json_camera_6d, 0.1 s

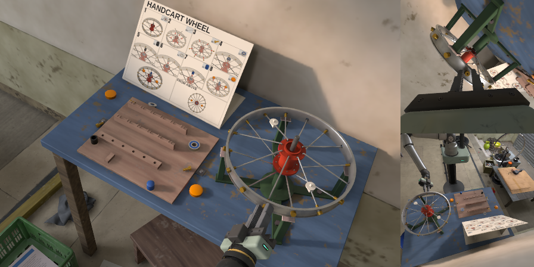R 145 177 913, 46 -64 62, -63 25 73, 19. Camera 916, 9 -66 -75
{"arm": {"position": [0.145, 0.177, 0.913], "rotation": [0.621, 0.728, 0.290, -0.635, 0.251, 0.731], "gripper": 0.019}}

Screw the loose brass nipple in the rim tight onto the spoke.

{"arm": {"position": [0.145, 0.177, 0.913], "rotation": [0.627, 0.725, 0.285, -0.629, 0.255, 0.734], "gripper": 0.027}}
